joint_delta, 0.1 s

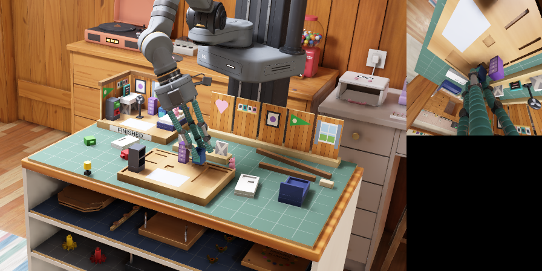R joints -12 -17 47 103 35 48 -45, 474 346 84, -24 42 -87, 31 -82 -48, 31. Torso joints 836. Base. Camera 1374 1336 681, -62 -68 -38, -76 65 7

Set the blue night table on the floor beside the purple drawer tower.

R504498511498502497485496 B500500500
